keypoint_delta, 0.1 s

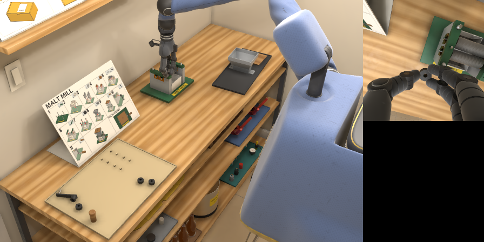R -60 1122 1771, 0 100 -2, 33 2 94, 12, tips 0 -17 176, 15 18 178, -15 16 177. Base. Camera 1297, 0 63 78, 100 -1 0

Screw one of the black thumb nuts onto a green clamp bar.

R500502537504501514496500492t500512495i500489496m500492497 B500500500
